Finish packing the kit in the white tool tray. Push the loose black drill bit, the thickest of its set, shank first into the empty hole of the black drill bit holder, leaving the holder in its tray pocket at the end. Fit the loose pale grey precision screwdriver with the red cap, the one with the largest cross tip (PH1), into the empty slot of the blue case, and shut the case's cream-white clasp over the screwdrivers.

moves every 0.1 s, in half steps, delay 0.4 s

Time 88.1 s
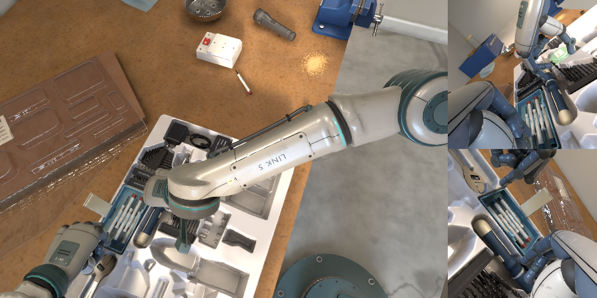C564 R467657293517598511405514527066t516504623i519594622m505576622r492531574l482531566e562580305 L434653272504598517481517403000t522455580i518450619m506464586r491468578l480468571e500590210

R500504500l500501502
R500506500t500512500i500489503m500489500
R500506500t500511500i500489502m500489500
R500506500t500511500i500488501m500489500
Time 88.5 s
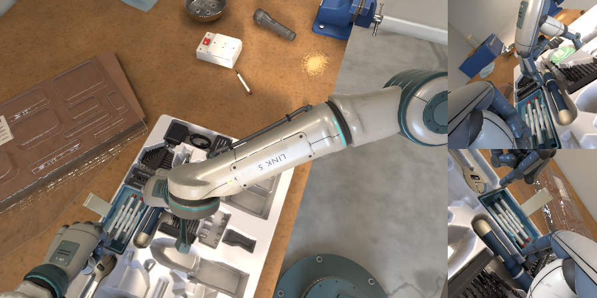C564 R467657293517598511405514527093t516490622i524604619m506604623r491532577l482532569e562580305 L434653272504598517481517403000t522455580i518450619m506464586r491468578l480468571e500590210

R500506498t500509500i500489500m500488500
R500504498t500507500i500491500m500488500
R500506500t500505500i500492500m500487500
R500506500t500505500i500489500m500487500
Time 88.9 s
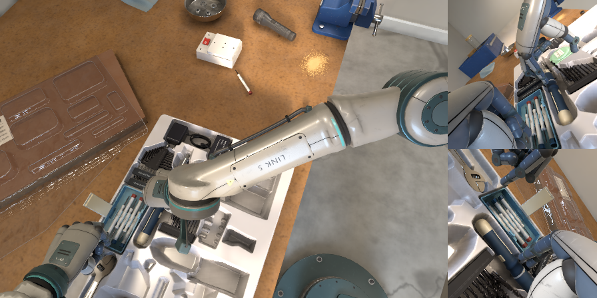C564 R467658293517598511405514527071t515505622i524590623m506590623r491532578l481532571e562581305 L434653272504598517481517403000t522455580i518450619m506464586r491468578l480468571e500590210

R498506500t500507500i500485500m500487500
R498504500t500508500i500492500m500494500
R500504500t500508499i500493499m500496499
R500504500t500512500
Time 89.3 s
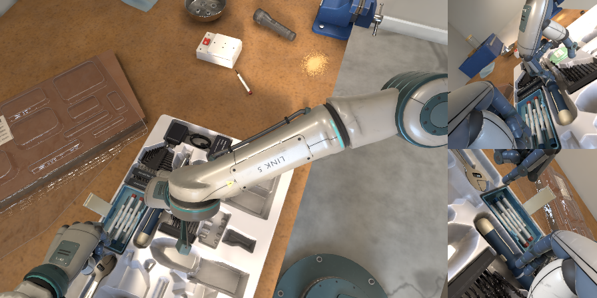C564 R467659293517598511405514527046t515515622i524577623m506574623r491532578l481532571e562581305 L434653271504598517481517403000t522455580i518450619m506464586r491468578l480468571e500590210

R500506500t500502499m500497499l501500500
R500506500t500505498i499496499m500496499r500499497l501500498
R500506500t500501499i500502500m500501500r500500499l501500500
R500504500t500506499i500501500m499500500r500499499l501500500
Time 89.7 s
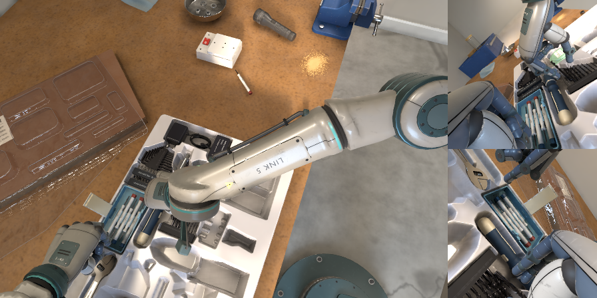C564 R467661293517598511405514527025t515523622i524564623m506563623r491532578l481532571e562582305 L434653272504598517481517403000t522455580i518450619m506464586r491468578l480468571e500590210

Rt500509498i499500500m500498499r500499496l501499497
Ri500498500m500497499l502499496
Rt500500502i500500501m500501501r500500501l500501502
Rt500498502i501503501m500501501l500501503
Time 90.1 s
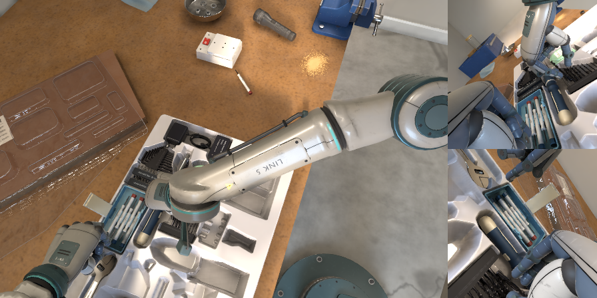C564 R467662293517598511405514527015t515530621i523560622m506560622r492531577l482532569e562582305 L434653272504598517481517403000t522455580i518450619m506464586r491468578l480468571e500590210

R502502500495494505500t500497501
R504502501488486512500t500498500m500502500
R504502501486486512500t500497500m500503500l500500501
R504504503t500497501m500504500
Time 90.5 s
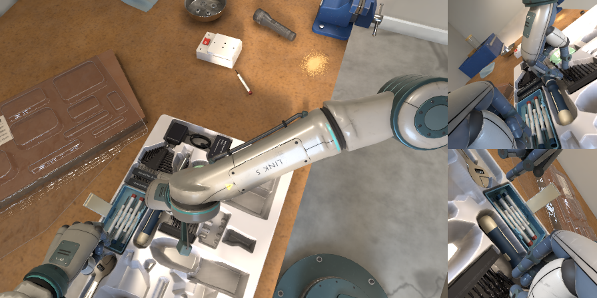C564 R467662293517598511405514527008t515537620i523561622m506559622r492530575l483531567e562583305 L434653272504598517481517403000t522455580i518450619m506464586r491468578l480468571e500590210

R500508500
R498510498i500501500
R500510498500500500500i500502500
R502508498
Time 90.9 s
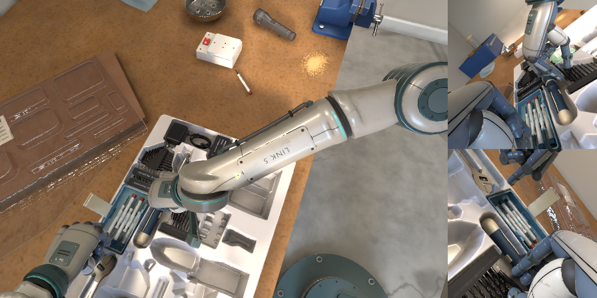C564 R467662293510599506402509519014t515533621i524563623m506562622r492531578l482532570e565582311 L434653272503598517481517403000t522455580i518450619m506464586r491468578l480468571e500590210

R502504500
hold
Ri500499500
hold
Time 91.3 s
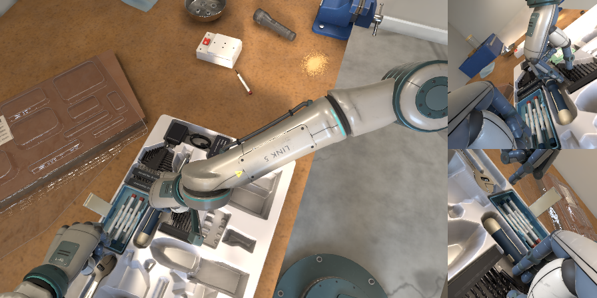C564 R467664293510599505402509518019t515531622i524565623m506564622r492531578l482532570e565583312 L433653271504598517481517403000t522455580i518450619m506464586r491468578l480468571e500590210

Ri500498499
R500496500
R500490500i500497499
R502488502501500506500i499495499
R507490509503500517500i499497500
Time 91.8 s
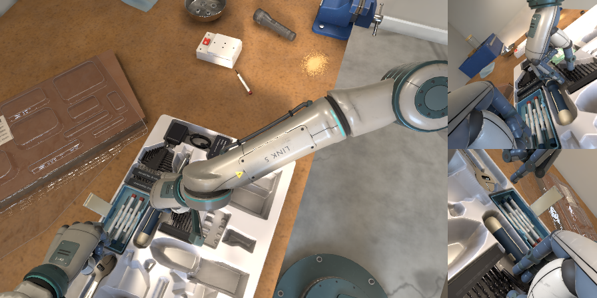C564 R467664293510599505402509518019t515531622i524566623m506564622r492531578l482532570e565583312 L434653272504598517481517403000t522455580i518450619m506464586r491468578l480468571e500590210

R510494516506498525500i499497500
R509496518506498527500i500500501
R510496516506498527500i501501500
R510496516504498527500i501502500
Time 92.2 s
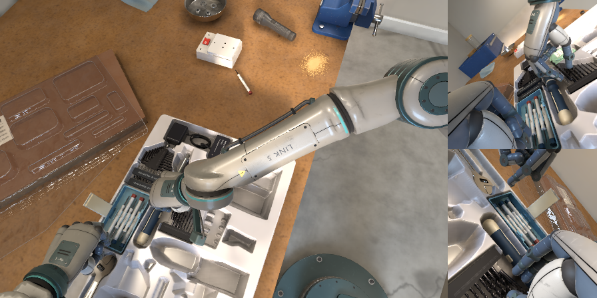C564 R467663293506600505402505518018t515531622i524563622m506564622r492531578l482532570e565582312 L433653271504598517481517403000t522455580i518450619m506464586r491468578l480468571e500590210

R508498511503498521500
hold
hold
hold
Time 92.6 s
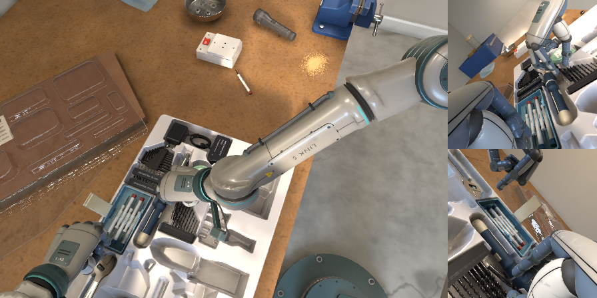C564 R469661297485598510403484516018t515531622i524563623m506564622r492531578l482532570e570576316 L434653272504598517481517403000t522455580i518450619m506464586r491468578l480468571e500590210

hold
Rt500505500i500495499m500496500
R500502500
R500504500m500496500
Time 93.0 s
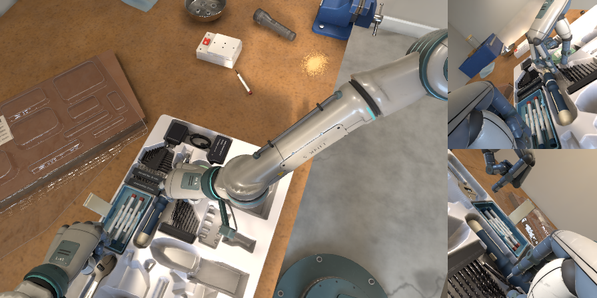C564 R469661298479597510404478516018t515531622i524564623m506564622r492531578l482532570e573576319 L434653272504598517481517403000t522455580i518450619m506464586r491468578l480468571e500590210

R500504500t500502499i499501500m500500499
R500504500t500506498i499499500m500498499r500500497l501500498
Rt500501499i500503500m500500501r500501500l500501501
R500502500t500504499i500501500m500498500r500500498l501500500
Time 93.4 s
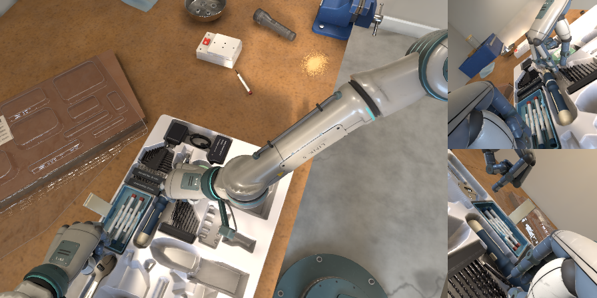C564 R469661298479597510404478516010t515535622i524560622m506561623r492531578l482532570e573576319 L434653272503598517481517403000t522455580i518450619m506464586r491468578l480468571e500590210

Rt501506498i500498500m500496499r500499496l501499496
Rt500498501i500499500m500500499r499500500l500500501
Rt500501500i500498500m500499500r500500499l500500501
Rt499492502i500502500m500504501r500501503
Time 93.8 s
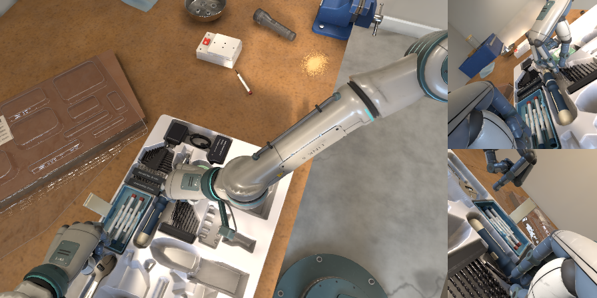C564 R469662298479597510404478516007t515539621i523561622m506560622r492531577l482532569e572577319 L434653272504598517481517403000t522455580i518450619m506464586r491468578l480468571e500590210

Rl500501502
hold
hold
hold
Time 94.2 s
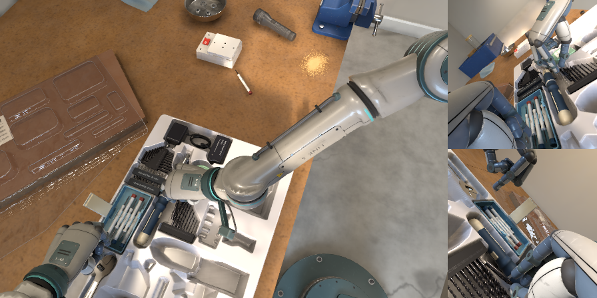C564 R469662298479597510404478516004t516540621i523559622m506558622r491531577l482532569e572577319 L434653272504598517481517403000t522455580i518450619m506464586r491468578l480468571e500590210

R500504500
R498508500
hold
hold
hold
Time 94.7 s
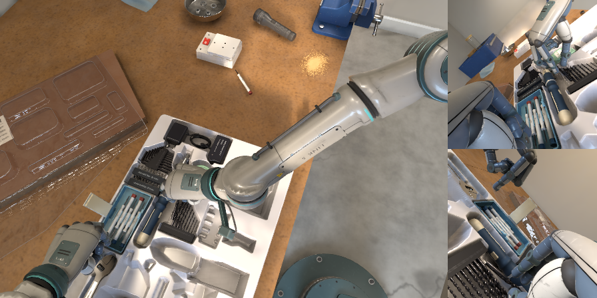C564 R469662298479597510404478516012t515534622i523561623m506561622r492532578l482532570e572577319 L434653272504598517481517403000t522455580i518450619m506464586r491468578l480468571e500590210

Rt500503501i500495499m500496501
hold
Rt500504500m500495500
Rt500505500i500496499m500494500
Rt500505500i500496499m500493499
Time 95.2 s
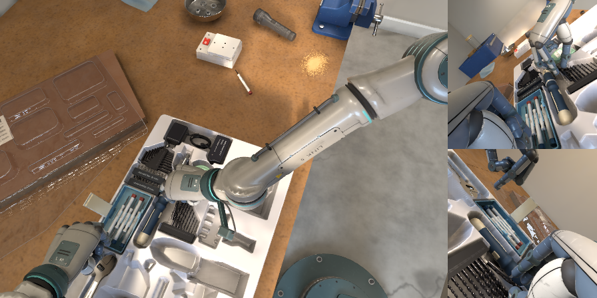C564 R469663298479597510404478516010t515536621i523561623m506561622r492532578l482532570e572577319 L434653271503598517481517403000t522455580i518450619m506464586r491468578l480468571e500590210

Rt500499500i500496499
Rt500504498i499500500m500498498r500499499l501500500
Rt501509496i499497499m500495497r500499496l501499497
Rl502499496
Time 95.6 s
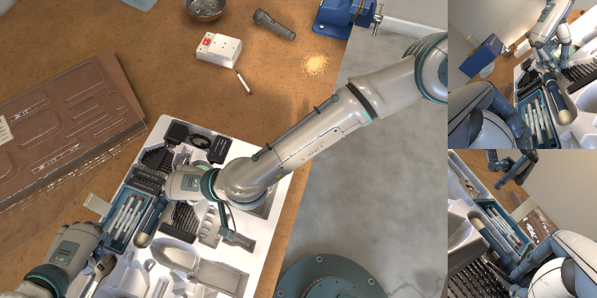C564 R469663298479597510404478516002t515539622i523556621m506557623r492532578l482532570e572577319 L434653271503598517481517403000t522455580i518450619m506464586r491468578l480468571e500590210

Ri500497499r500499496
Rt500506498r500499496l501499496
Rt500506498m499497499r500499496l501499496
Rr500499496
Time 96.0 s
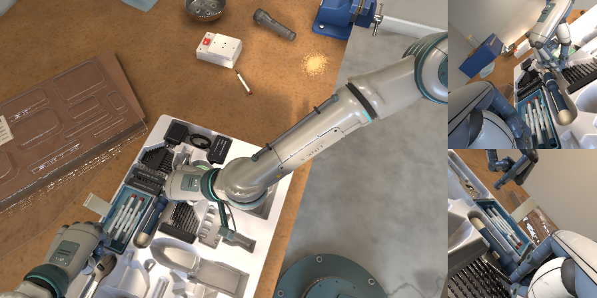C564 R469663298479597510404478516000t515542621i523553621m507553622r492531578l482532570e572577319 L434653272504598517481517403000t522455580i518450619m506464586r491468578l480468571e500590210

R500498500r500499496l501500498
R500490500r500499496l501501498
R502486511497504495500
R504488525492508487500t501507498m500497499r500500497
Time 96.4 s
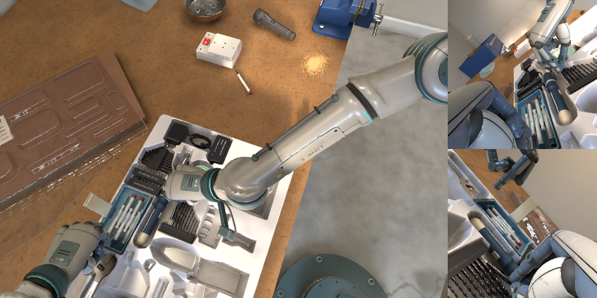C564 R469663298479597510404478516000t515543621i523552620m507552622r492530573l483531564e572577319 L434653271503598517481517403000t522455580i518450619m506464586r491468578l480468571e500590210

R503488535487512480500t501508497i499497499m500496499r500500496l500500498
R502488537485512477500l500500498
R502492527489508482500r500500496l500500498
R502496511r500500496
